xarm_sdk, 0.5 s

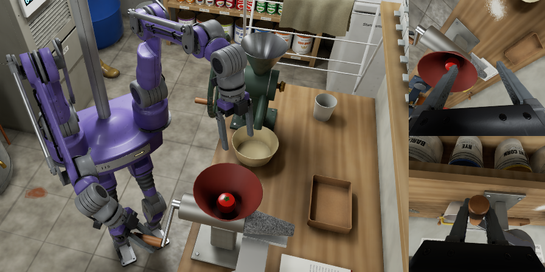R 539 -83 109, 46 46 -76, -71 71 0, 25. L 507 224 379, 26 2 -97, -9 100 0, 79. Camera 1096 -236 1193, -58 35 -74, 51 86 0
right.set_servo_cartesian([538.7, -82.7, 109.4, 179.7, 40.4, -135.2])
right.set_gripper_position(271)
left.set_servo_cartesian([507.2, 224.4, 378.7, -179.9, 14.9, -174.6])
left.set_gripper_position(839)

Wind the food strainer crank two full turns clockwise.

right.set_servo_cartesian([465.4, -9.0, 39.5, 180.3, 39.8, -134.9])
right.set_gripper_position(242)
left.set_servo_cartesian([507.8, 224.4, 378.5, -179.9, 14.9, -174.6])
